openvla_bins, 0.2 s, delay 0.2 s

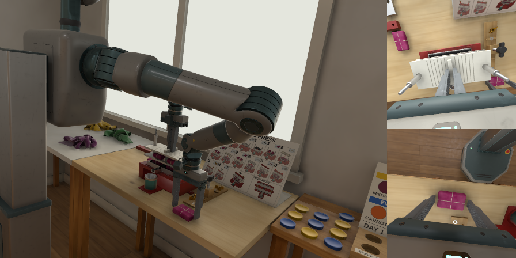R -30 300 1002, -12 97 22, -74 -23 63, 102. L -102 91 1231, -12 97 22, 77 23 -59, 11. Base. Camera 542, 11 -97 -22

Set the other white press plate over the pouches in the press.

128 128 128 129 128 127 163 127 128 128 128 128 129 53 128 128 128
